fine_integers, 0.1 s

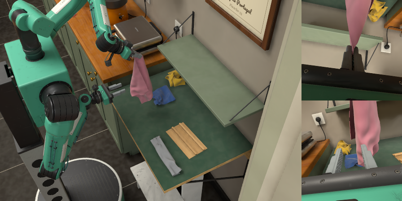R 414 31 221, 100 1 -1, 1 -100 -2, 41. L 517 -14 436, 74 -1 -67, 0 100 0, 2. Base. Camera 25 -1251 1504, 28 63 -72, 89 -45 -5
41417,3111,22132,-22161,42,-21977,4059,51650,-1374,43633,45,23075,-52,195,0,0,0

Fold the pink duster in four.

42136,3830,22480,-22604,521,-21970,3770,51654,-1234,43635,62,23075,-50,0,3,-3,0
